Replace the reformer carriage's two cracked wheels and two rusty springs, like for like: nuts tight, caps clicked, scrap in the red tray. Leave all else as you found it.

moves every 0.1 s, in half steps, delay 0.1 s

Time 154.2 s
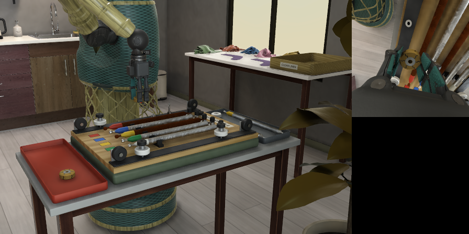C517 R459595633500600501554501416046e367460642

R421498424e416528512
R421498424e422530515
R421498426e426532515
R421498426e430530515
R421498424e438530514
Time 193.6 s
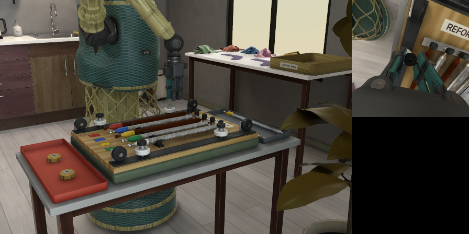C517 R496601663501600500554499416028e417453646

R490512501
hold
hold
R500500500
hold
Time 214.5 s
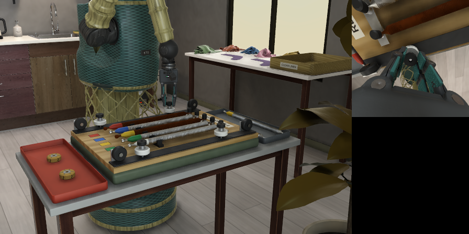C517 R492608664501600500401501514028e455437685

R500498498500604502500
R500498498500588502500
R500498498500548502500
hold
hold
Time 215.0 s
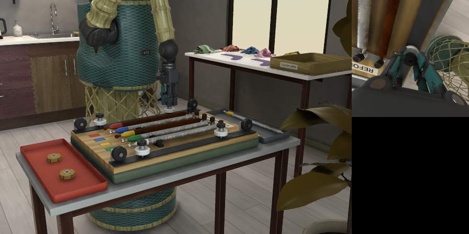C517 R492608663501600500440501580028e462437693

R500500500500500500500
hold
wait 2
R500500500500500500500
hold
hold
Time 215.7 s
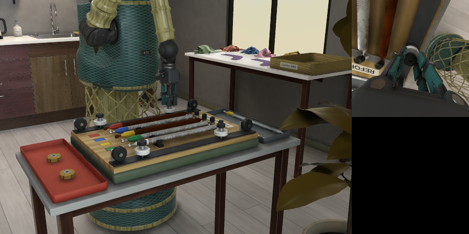C517 R492608663501600500442501581028e462437693

hold
hold
R500500500500498500514
hold
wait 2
R500496504502476502500
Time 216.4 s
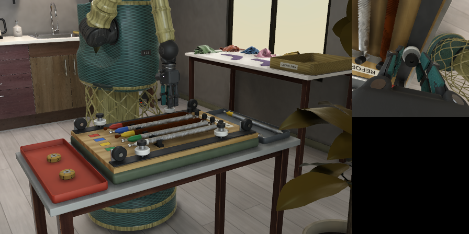C517 R492608663502600499442501581042e462437693

R500498500502434504500
R500500498500402502500
R498500500500392500500
R498500502500394500500
R500500502500394500500e460504452
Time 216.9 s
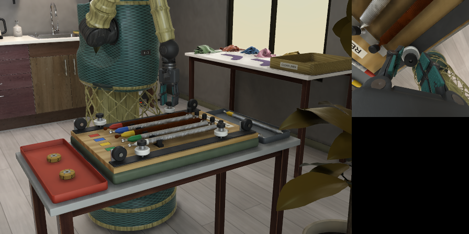C517 R492608663500600500405500530043e457437687

R502500500502394500500
R500500500502394500500
R498500500500394500500
R502500502500392500500
R502500500500394500500
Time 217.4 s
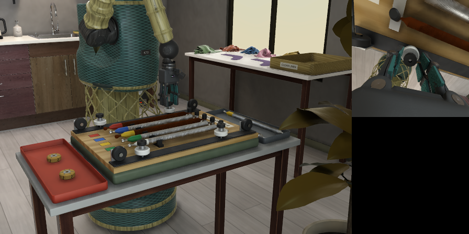C517 R492608663500600500425500434043e446439674

R500500498500394500500e444524438
R500500500500394500500
R500500502500394500500
R500500502500394500500
R500500502502392500500e438544434
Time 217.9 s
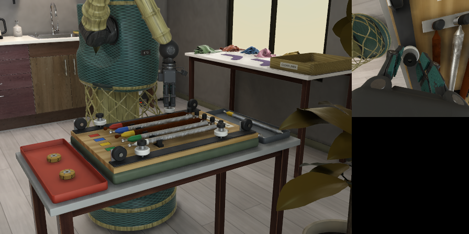C517 R492608663500600500518500402043e432446658

R500500500502392500500
R500500498500392500500e449546447
R502500502500394500500
R502500502500394500500
R502500500500394500500e463540464
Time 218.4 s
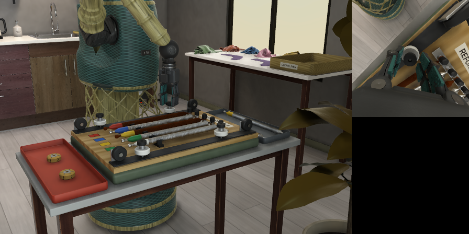C517 R492608663500600500594500465043e417458643

R500500500502396500500
R500500500502398500500
R500500502500398500500e476530476
R502500502500398500500
R502500500500398500500e480530480
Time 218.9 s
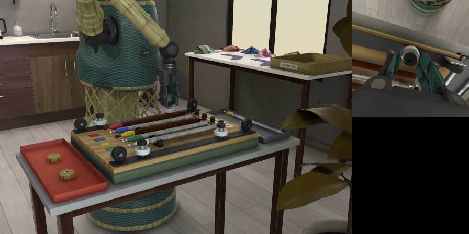C517 R492608663500600500580500559043e409467634

R500500500500398500500
R500500502500398500500e482526482
R500500502502404500500
R500500500502440500500
hold
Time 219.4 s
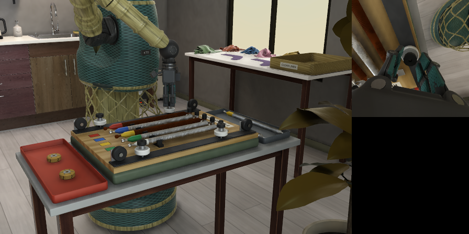C517 R492608663500600500497500600043e404475630

hold
hold
R500500500500500500460
R500500500500500500460
R500500502500500500462
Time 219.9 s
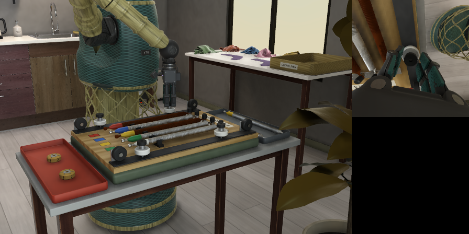C517 R492608663500600500489500599038e404475629

hold
R502500500500508500500
R500500500498544500500e508492505
R500500500498582500500
R500500500498600500500e517476516
